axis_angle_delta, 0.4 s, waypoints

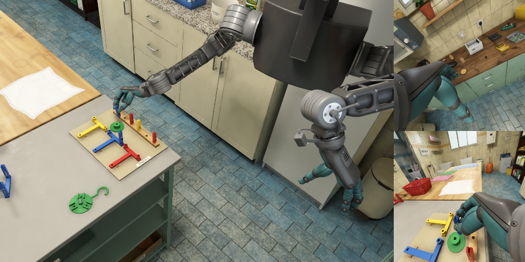R 260 -642 99, 65 -25 -72, -35 -94 1, 4, tips 15 36 124, 24 56 125, 5 56 126, -10 41 59. L 590 191 466, 5 -9 -99, -24 -97 7, 96, tips 15 12 123, 21 -106 124, 4 -106 125, -13 -107 122. Base. Camera 1172 71 1149, -65 -25 -72, -43 90 8

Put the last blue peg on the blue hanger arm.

right position: 7.0 -0.3 0.0; rotation: 0.06 -0.03 1.00 0.6; gripper: 0.0; thumb: 0.2 2.3 -0.9; index: -0.2 -1.1 -0.4; middle: 0.0 -1.1 -0.5; ring: 0.0 0.1 -0.3
left position: 0.0 0.0 0.1
